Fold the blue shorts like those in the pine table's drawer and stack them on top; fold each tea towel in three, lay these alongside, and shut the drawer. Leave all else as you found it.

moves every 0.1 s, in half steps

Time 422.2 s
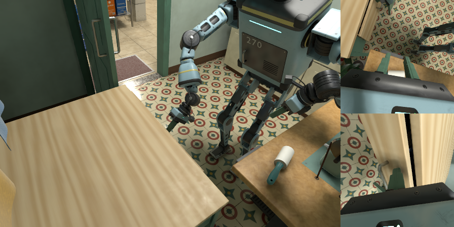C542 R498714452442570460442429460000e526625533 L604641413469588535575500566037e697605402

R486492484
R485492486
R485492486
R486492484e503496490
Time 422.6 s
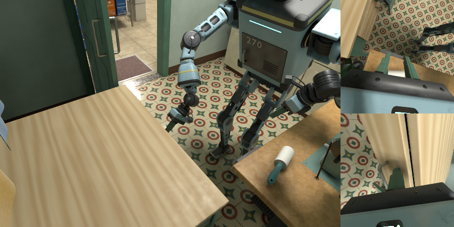C542 R497714451442571460442429460000e527625532 L604641413469588535575500566037e697605402

R486492484e505496489
R486492484e505498491
R486492484498498504500
R485492486
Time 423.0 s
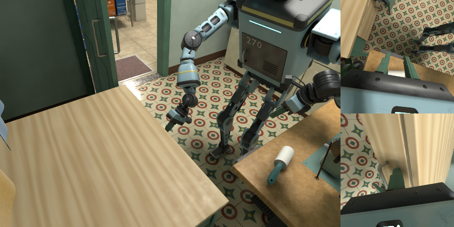C542 R495714450441570460442429460000e527625531 L604641413469588535575500566037e697605402

R485492486
R486492484
R486492484
R486492484
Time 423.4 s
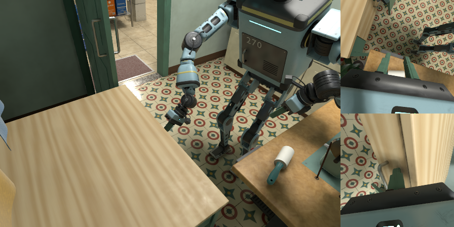C542 R493714449441570460442429460000e528626530 L604641413469588535575500566037e697605402

R487492486
R487492486
R486492484496498504500
R484492484
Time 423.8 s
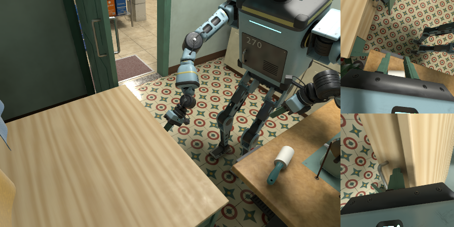C542 R492714448441570459442429460000e529626529 L604641414469588535575500566037e697605402

R500502500500500500500
hold
R500502498
hold
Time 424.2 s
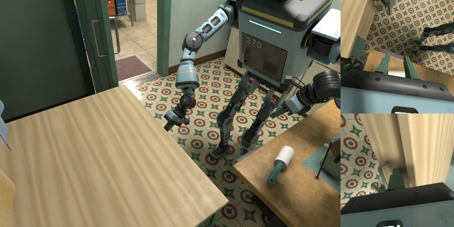C542 R492714448441570460442429460000e529626530 L604641413469588535575500566037e697605402

hold
hold
R509492509
R518482518500500498500
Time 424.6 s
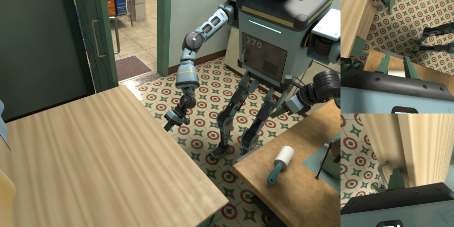C542 R493713449441570460442429460000e528626530 L604641413469588535575500566037e697605402

R522478523
R522478523502500498500
R524480523
R524478523e480474516
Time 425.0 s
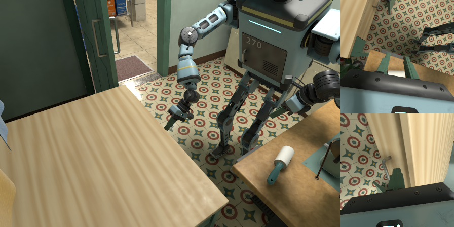C542 R497709453442571460441430460000e523621535 L604641413469588535575500566037e697605402

R523480525502498498500
R522476523502498498540 L500500500500500500540
R519472528502500496540 L500500500500500500540
R514464536503500494540 L500500500500500500540
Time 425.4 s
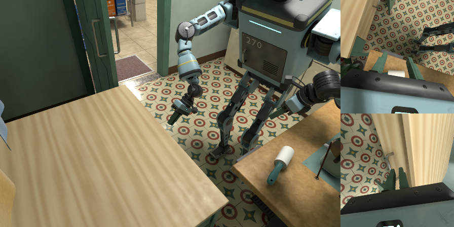C542 R503703459444572461441431458018e518616539 L604641413469588535575500566060e697605402

R514460540505500493540 L500498500500500500540
R514460540505500493540 L500498500500500500536
R512460538505500494540e479458528 L500500500
R512462540505500494540
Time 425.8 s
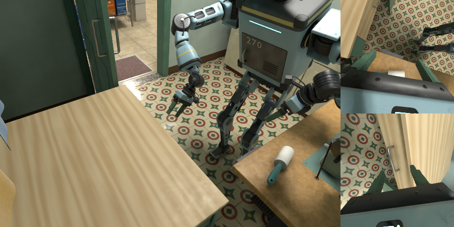C542 R505695467447576463437435456075e513608546 L604641413469588535575500566110e697605402

R512462540507500493535
R514460538505500493500
R514460538505500494500
R514460540505500494500
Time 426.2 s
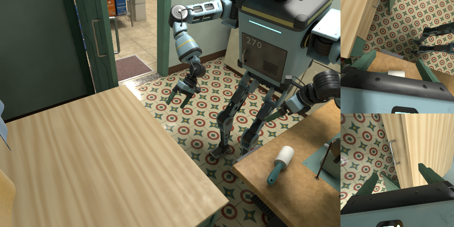C542 R508687475451580465435440454110e509600554 L604641413469588535575500566110e697605402

R512460540505502493500
R512460540505502493500
R512460538505500493500e492460535
R512464536505500494500
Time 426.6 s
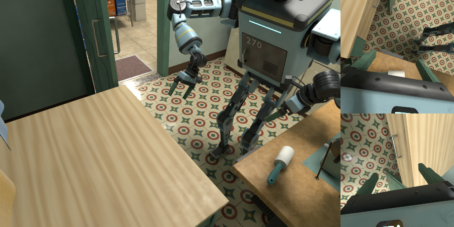C542 R511678484455584468431445453110e507593561 L604641413469588535575500566110e697605402

R507478523
R503494508502500498500
hold
hold
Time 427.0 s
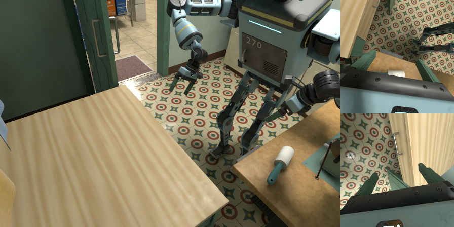C542 R512675487456585470430447452110e506590564 L604641413469588535575500566110e697605402

hold
hold
hold
R500500500
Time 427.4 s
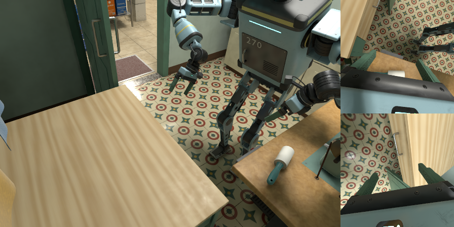C542 R512675487456585470430447452110e506590564 L604641413469588535575500566110e697605402

hold
hold
hold
hold
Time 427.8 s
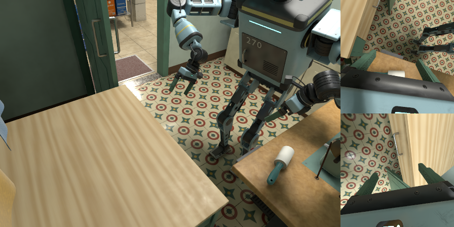C542 R512675487456585470430447452110e506590564 L604641413469588535575500566110e697605402

done
